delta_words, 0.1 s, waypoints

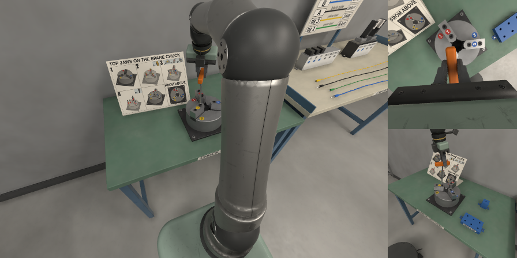R 34 375 618, 4 97 23, 98 0 -18, 19. Camera 1487, 0 77 64, 100 0 0

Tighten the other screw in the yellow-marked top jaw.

R down 2 cw 1 close 18
